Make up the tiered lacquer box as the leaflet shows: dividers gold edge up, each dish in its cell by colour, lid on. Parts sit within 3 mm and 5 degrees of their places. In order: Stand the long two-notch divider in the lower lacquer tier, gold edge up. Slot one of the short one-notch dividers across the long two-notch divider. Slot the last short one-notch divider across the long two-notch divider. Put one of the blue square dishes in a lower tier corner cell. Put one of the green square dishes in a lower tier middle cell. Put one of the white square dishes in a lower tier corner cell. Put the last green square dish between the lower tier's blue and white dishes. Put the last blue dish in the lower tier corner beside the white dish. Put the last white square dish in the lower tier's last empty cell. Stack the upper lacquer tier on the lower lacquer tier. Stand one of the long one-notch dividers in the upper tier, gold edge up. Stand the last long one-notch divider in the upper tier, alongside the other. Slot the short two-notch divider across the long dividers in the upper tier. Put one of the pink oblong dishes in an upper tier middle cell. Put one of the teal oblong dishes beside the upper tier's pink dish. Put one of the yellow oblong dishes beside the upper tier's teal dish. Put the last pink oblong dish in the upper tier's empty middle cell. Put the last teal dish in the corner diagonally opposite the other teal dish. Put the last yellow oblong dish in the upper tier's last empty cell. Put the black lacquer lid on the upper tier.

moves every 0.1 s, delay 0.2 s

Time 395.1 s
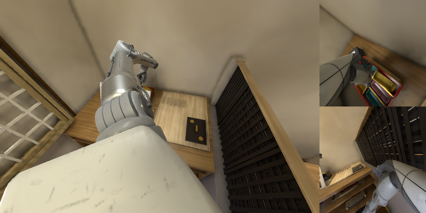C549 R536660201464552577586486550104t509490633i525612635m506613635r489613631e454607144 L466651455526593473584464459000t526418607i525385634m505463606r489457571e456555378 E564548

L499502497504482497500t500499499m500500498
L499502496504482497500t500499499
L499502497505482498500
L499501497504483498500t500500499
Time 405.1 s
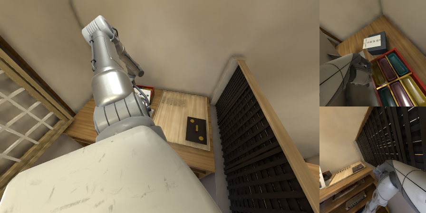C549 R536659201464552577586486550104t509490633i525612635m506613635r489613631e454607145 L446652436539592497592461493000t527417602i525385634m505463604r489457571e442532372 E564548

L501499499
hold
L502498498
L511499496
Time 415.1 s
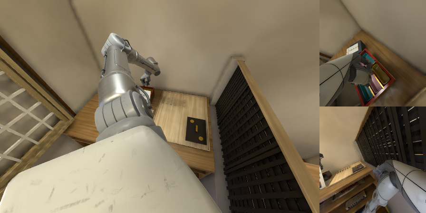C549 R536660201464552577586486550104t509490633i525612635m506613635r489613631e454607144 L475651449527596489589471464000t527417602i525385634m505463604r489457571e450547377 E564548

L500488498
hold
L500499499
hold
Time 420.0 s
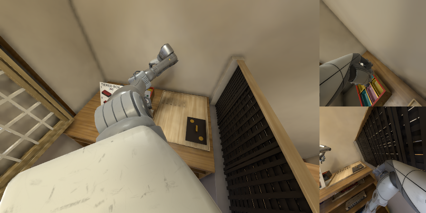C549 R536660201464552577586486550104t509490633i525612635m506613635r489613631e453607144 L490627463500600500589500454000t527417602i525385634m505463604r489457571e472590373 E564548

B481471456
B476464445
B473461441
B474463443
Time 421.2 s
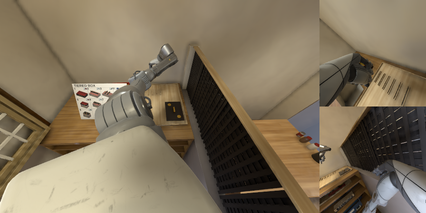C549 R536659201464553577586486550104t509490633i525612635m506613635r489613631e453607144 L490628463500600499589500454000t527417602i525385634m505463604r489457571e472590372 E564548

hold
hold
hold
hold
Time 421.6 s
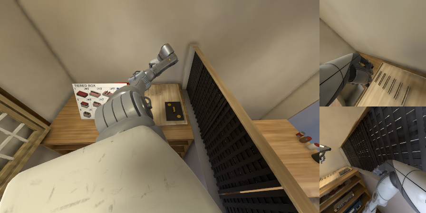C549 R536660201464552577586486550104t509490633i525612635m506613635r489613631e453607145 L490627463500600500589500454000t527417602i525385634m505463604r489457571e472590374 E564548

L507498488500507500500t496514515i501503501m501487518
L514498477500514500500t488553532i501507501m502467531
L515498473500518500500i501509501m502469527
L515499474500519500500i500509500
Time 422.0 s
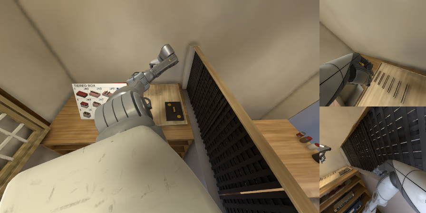C549 R536660201464552577586486550104t509490633i525612635m506613635r489613631e453607144 L493627458500600500584500445000t523433618i525390636m506450622r489457571e466593371 E564548

L516499475500519500500t497517504
L516499476499519500500t498509501i500506499
L516500476499519499500t499504500i500507499e480504492
L516500476499519499500t500498500i500510500
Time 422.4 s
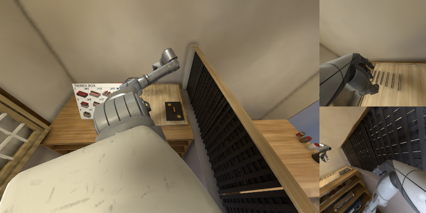C549 R536660201464552577586486550104t509490633i525612635m506613635r489613631e454607145 L500627448499600501565501424041t515472634i525400636m507430635r489457571e457598366 E564548

L515499477499519500500t501496500i500510500
L515499477499519500500i500511500
L515499478499519499500t500498500i500511500
L514499478499519499500i500511500
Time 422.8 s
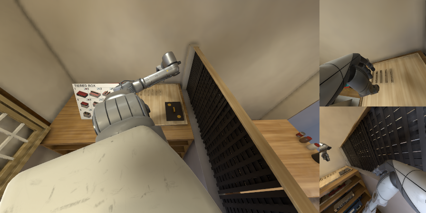C549 R536660201464552577586486550104t509490633i525612635m506613635r489613631e454607145 L507627439499600501541501409033t515471634i526413635m507430635r489457571e449600363 E564548

L514499478500519500500i500511500
L514499478500519500500i500501500
L514499479499519499500t501494498i500500499m500502499r500500499e485497496
L514499479499519499500t500499500i500502500m500499500r500500501e486496496
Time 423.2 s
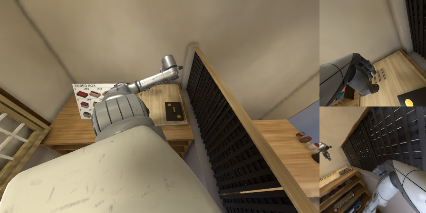C549 R536660201464552577586486550104t509490633i525612635m506613635r489613631e454607145 L513627429499600501513501401026t515470634i526425636m507430635r489457571e443601360 E564548

L514500479499519500500t500501500r500500501e488498495
L514501479500519500500m500499501r500500501e489498495
L514503479500519499500t500499500i500500499e489498495
L514504480499519499500t500494498i500502499m500503499r500500498
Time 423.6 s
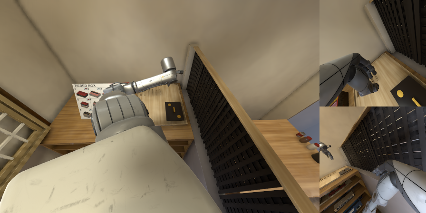C549 R536660201464552577586486550104t509490633i525612635m506613635r489613631e454607145 L519628421499600501484500401025t515469634i526427635m507429635r489457572e437599358 E564548

L513505480499519500500t500501500i500502500m500500499r500500499
L513507480500519500500m500499500
L512510481500518499500t499504501r500500501
L512512483500519499500
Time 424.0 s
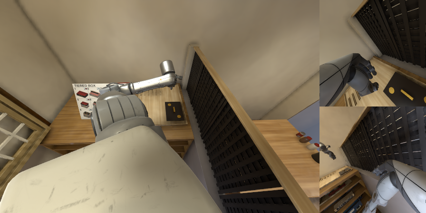C549 R536660201464552577586486550104t509490633i525612635m506613635r489613631e454607145 L525630412499600500457500410023t516468634i526429635m507430635r489457570e433598357 E564548

L511514484499519499500
L509517486499518500500
L508520488500519500500
L506522491500519499500
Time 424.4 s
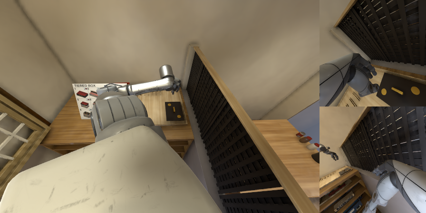C549 R536660201464552577586486550104t509490633i525612635m506613635r489613631e454607145 L529637405499600500433500426025t515470634i525429635m507429635r489457571e431598355 E564548

L504523493500519499500
L503524496500518500500
L502526498499518500500
L501527499499519499500
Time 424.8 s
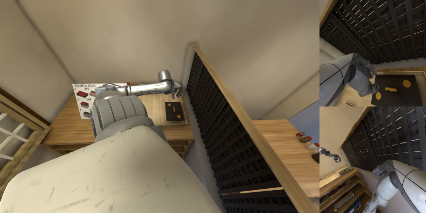C549 R536660201464552577586486550104t509490633i525612635m506613635r489613631e454607145 L532647402499600501415500448025t515470634i525429635m507429635r489457571e429596355 E564548

L500527500500519499500
L500527500500518500500
L500528500500518500500
L500529499500518499500
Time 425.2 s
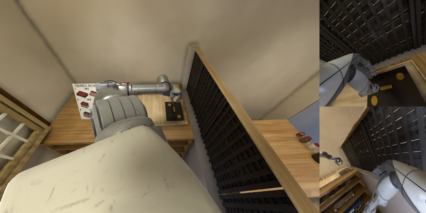C549 R536660201464552577586486550104t509490633i525612635m506613635r489613631e454607145 L532659402499600500403499474025t515470634i525429635m507429635r489457571e431592359 E564548

L500526500500515499500
L500522500500510500500
L500512499500505500500
hold
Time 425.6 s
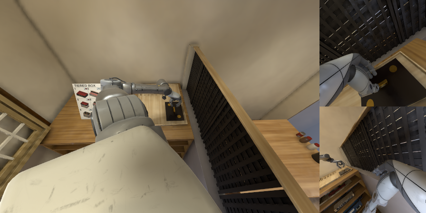C549 R536660201464552577586486550104t509490633i525612635m506613635r489613631e454607145 L532671402500600500400500496025t515470634i525429635m507429635r489457571e436592361 E564548

hold
hold
L500499499
L500505499
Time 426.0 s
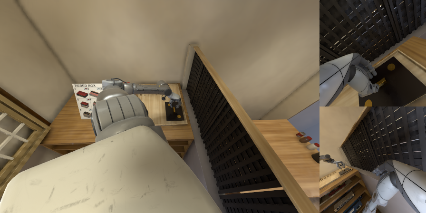C549 R536660201464552577586486550104t509490633i525612635m506613635r489613631e454607145 L532672402500600500400500498025t515470634i525429635m507429635r489457571e436592362 E564548

L500516499500499501500
L501521499
L501520499
L500513499
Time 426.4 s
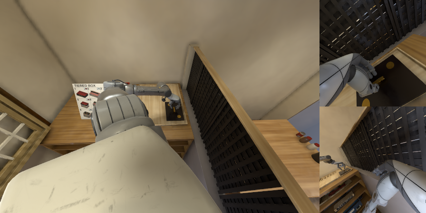C549 R536660201464552577586486550104t509490633i525612635m506613635r489613631e454607145 L532678402499600500400499497025t515470634i525429635m507429635r489457571e438596361 E564548

L500506499
hold
hold
hold
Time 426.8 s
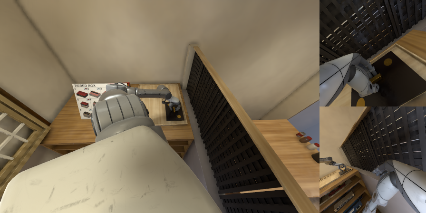C549 R536660201464552577586486550104t509490633i525612635m506613635r489613631e454607145 L532682402499600500400499497025t515470634i525429635m507429635r489457571e439598360 E564548

hold
L500498499
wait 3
Lt503484499i500508500m500510499
hold
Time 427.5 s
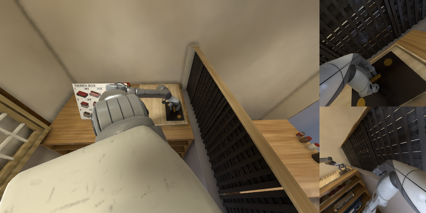C549 R536660201464552577586486550104t509490633i525612635m506613635r489613631e454607145 L532682402499600500400499497025t515470634i525429635m507429635r489457571e439598360 E564548

Li500509499m499511498
Lt502488498i498511498m499512496
Lt504481495i498512497m499512495
Lt505474491i498512496
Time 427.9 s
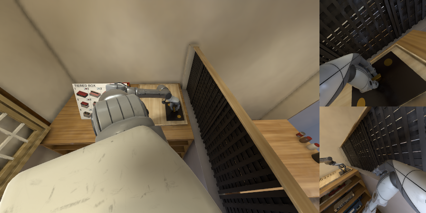C549 R536660201464552577586486550104t509490633i525612635m506613635r489613631e454607145 L532682402499600500400499497010t516461635i526436636m506436636r489457571e439598360 E564548

L500500499t506470489
Lt506468488
Lt507467487
hold
hold
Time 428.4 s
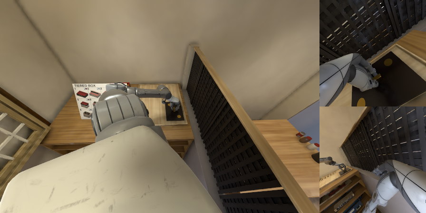C549 R536660201464552577586486550104t509490633i525612635m506613635r489613631e454607145 L532682402499600500400499497008t517460636i526435636m507435636r489457571e439598360 E564548

L501493498
L501486498
L501479499
L500477499
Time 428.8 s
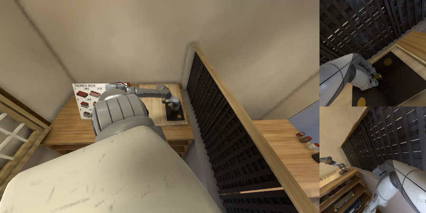C549 R536660201464552577586486550104t509490633i525612635m506613635r489613631e453607145 L532679402499600500400499497008t517458635i526434636m507434636r489457571e438596360 E564548

L500483499
hold
hold
hold
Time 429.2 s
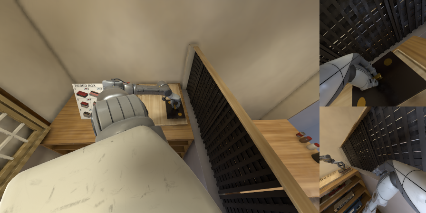C549 R536660201464552577586486550104t509490633i525612635m506613635r489613631e454607145 L532673402499600500400499497008t517458635i526434636m507434636r489457571e436593361 E564548

L500486500500496500500
L499472500500492500500
L496461500500489499500
L492456501500486499500
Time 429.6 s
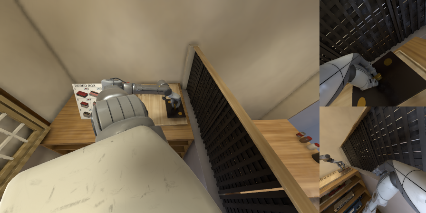C549 R536660201464552577586486550104t509490633i525612635m506613635r489613631e453607144 L531668402499600500400499491008t517458635i526434636m507434636r489457571e434590361 E564548

L486453504500484500500
L480455507500483500500e476484491
L473461510500482500500
L466469512500482500500
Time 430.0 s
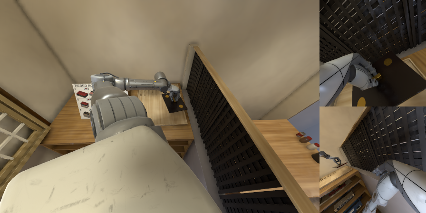C549 R536660201464552577586486550104t509490633i525612635m506613635r489613631e454607145 L526648405500600500405500468008t517458635i527434636m507434636r489457571e424582359 E564548

L462478515500482500500
L459486516500481501500
L458492517500481501500
L458497517500482501500
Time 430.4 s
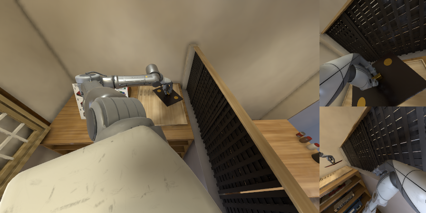C549 R536660201464552577586486550104t509490633i525612635m506613635r489613631e454607145 L510638411501600500418501443008t517458635i527434636m507434636r489457571e414579352 E564548

L458500516500482501500
L458500516501482501500
L457500517501482501500
L457500517500481501500
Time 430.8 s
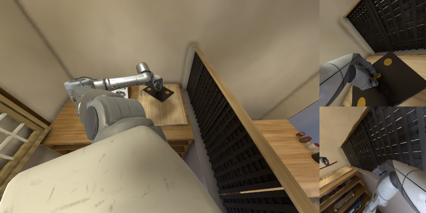C549 R536660201464552577586486550104t509490633i525612635m506613635r489613631e454607145 L491637419501600500437501422008t517458635i527434636m507434636r489457571e407582343 E564548

L457500517500481500500
L456501517500482500500
L455501518500482501500
L455500518500481501500
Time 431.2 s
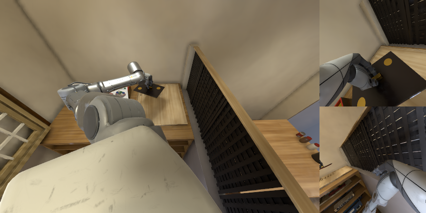C549 R536660201464552577586486550104t509490633i525612635m506613635r489613631e454607145 L472637427501600500461501408008t517458635i527434636m507434636r489457571e403585337 E564548

L454500518500481501500
L452500518501482501500
L451500519501482501500
L451501519500484501500
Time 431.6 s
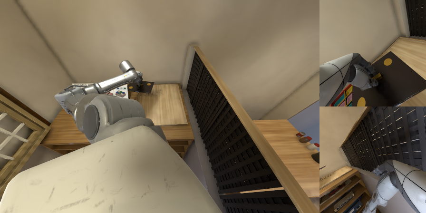C549 R536660201464552577586486550104t509490633i525612635m506613635r489613631e454607145 L452637436501600501488501401008t517458635i527434636m507434636r489457571e402587334 E564548

L451500519500489501500
L451500519500494501500e499491505
L451500519500497501500e500489507
L451500519e502488510
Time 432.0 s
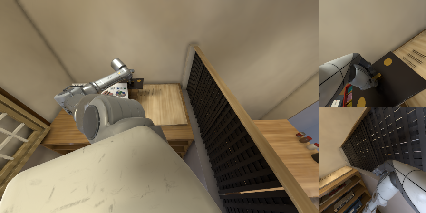C549 R536660201464552577586486550104t509490633i525612635m506613635r489613631e454607145 L430638445501600501505500400008t517458635i527434636m507434636r489457571e402585335 E564548

L451502519e504488512
L452504519e509493516
L455508518e514497519
L459512516e518499522
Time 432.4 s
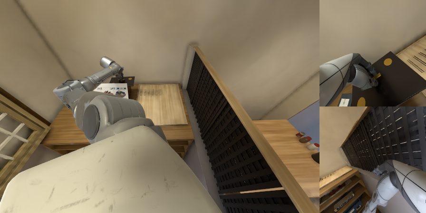C549 R536660201464552577586486550104t509490633i525612635m506613635r489613631e454607145 L409639454501600500506500400008t517458635i527434637m507434636r489457571e404580340 E564548

L471520511e521506520
L485527505e520512515
L495527501
L500522499
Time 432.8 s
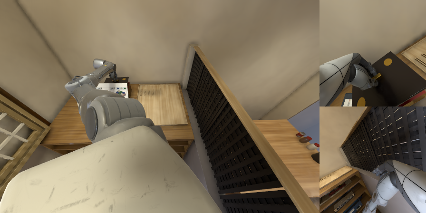C549 R536660201464552577586486550104t509490633i525612635m506613635r489613631e454607144 L396648459501600500506500400008t517458635i527434637m507434636r489457571e412582348 E564548

L502512499
hold
hold
hold
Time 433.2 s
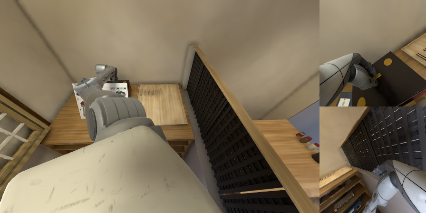C549 R536659200464552577586486550104t509490633i525612635m506613635r489613631e454607144 L396654459500600501506501400008t517458635i527434637m507434636r489457571e415585350 E564548

hold
hold
L502498498
hold
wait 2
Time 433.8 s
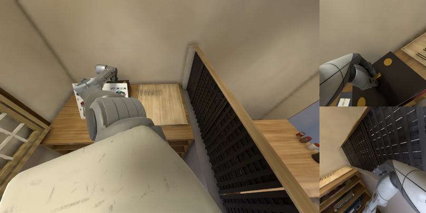C549 R536659201464552577586486550104t509490633i525612635m506613635r489613631e454607144 L396654459500600501506501400008t517458635i527434637m507434636r489457571e415585349 E564548

L503500498501500501500
L503501497
L502504497501501500500
L502506498
L502508499
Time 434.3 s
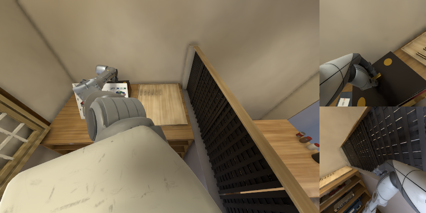C549 R536659201464552577586486550104t509490633i525612635m506613635r489613631e454607144 L396655459499600502506502400008t517458635i527434637m507434636r489457571e414586348 E564548

L502507499
L502503499
L502499499
hold
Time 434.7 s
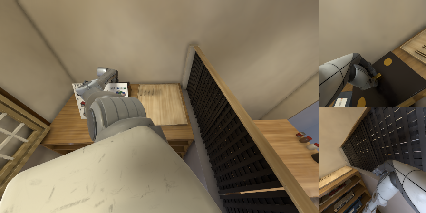C549 R536659201464552577586486550104t509490633i525612635m506613635r489613631e454607144 L396659459500600502505502400008t517458635i526434637m507434636r489457571e416588349 E564548

hold
Lt498509500i500496500m500495500
Lt498513499i500494500m500491500
Lt498511498i501492500
L501499499t498515499i500495500
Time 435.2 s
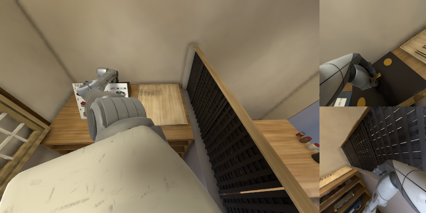C549 R536659201464552577586486550104t509490633i525612635m506613635r489613631e454607145 L396659459500600502505502400012t517460635i526432636m507432636r489457571e416588349 E564548

Lt499505500i499500500m500501500
Lt500500501i498502499m500503499
Lt501496500
hold
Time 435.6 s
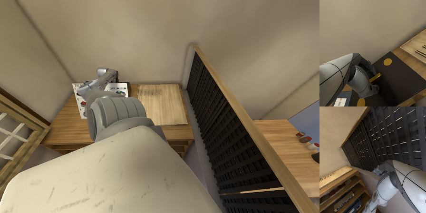C549 R536659201464552577586486550104t509490633i525612635m506613635r489613631e454607145 L396659459500600502505502400032t515474634i526427636m507426636r489457571e416588350 E564548

Lt500498500
Lt500499500
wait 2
L502488498t500502500i501499500m500499500
L504475498t499505500i501496500m500496500
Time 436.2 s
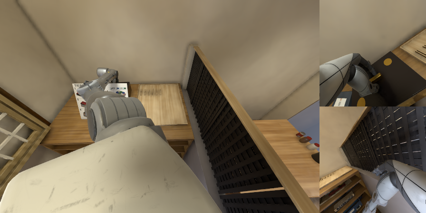C549 R536659201464552577586486550104t509490633i525612635m506613635r489613631e454607145 L396659459500600502505502400025t515469634i525428635m507428636r489457571e416588350 E564548

L510465499
L517460499i500497500
L528460500
L537464500
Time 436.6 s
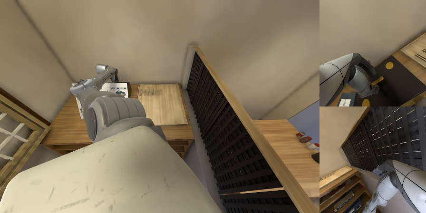C549 R536659201464552577586486550104t509490633i525612635m506613635r489613631e454607144 L399648459499600502505502400033t515474634i526425636m507424636r489457571e409582346 E564548

L539468501
L536472501
L530476501
L524481500
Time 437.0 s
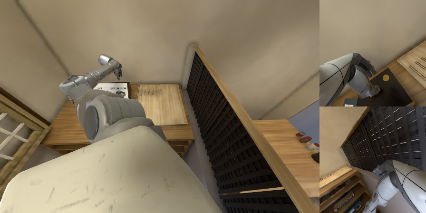C549 R536659201464552577586486550104t509490633i525612635m506613635r489613631e454607145 L413633459499600502505503400034t514474634i526424636m507424636r489457571e406577345 E564548

L514489499
L505496499
hold
hold
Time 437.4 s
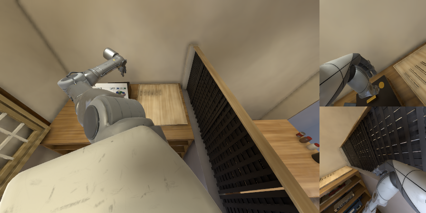C549 R536659201464552577586486550104t509490633i525612635m506613635r489613631e454607145 L421627459499600502505502400034t514474634i526424636m507424636r489457571e406575346 E564548

hold
hold
hold
hold
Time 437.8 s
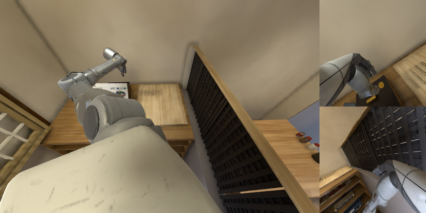C549 R536659201464552577586486550104t509490633i525612635m506613635r489613631e454607145 L421627459500600502505502400034t514474634i526424636m507424636r489457571e406575346 E564548

hold
hold
hold
hold
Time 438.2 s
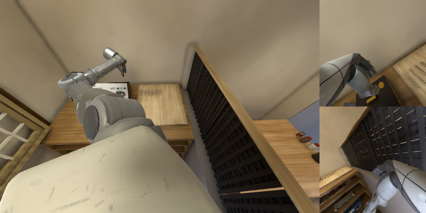C549 R536659201464552577586486550104t509490633i525612635m506613635r489613631e454607145 L421627459500600502505502400034t514474634i526424636m507424636r489457571e406575346 E564548

done
